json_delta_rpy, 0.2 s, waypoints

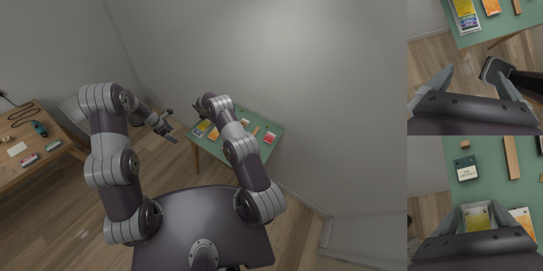R 641 -129 46, 30 -32 -90, -71 -70 0, 75. L 481 108 112, 2 -43 -90, -96 -26 10, 94. Base. Camera 15 -9 761, 56 -7 -83, -13 -99 0

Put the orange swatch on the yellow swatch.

{"right": {"position": {"x": -11.1, "y": -7.1, "z": 27.8}, "rotation": {"roll": -0.4, "pitch": -0.6, "yaw": 0.2}}, "left": {"position": {"x": -0.2, "y": 0.0, "z": 0.1}, "rotation": {"roll": 0.1, "pitch": 0.0, "yaw": 0.0}}, "base": {"forward": -0.1, "left": 0.2, "turn_left": 0.0}}
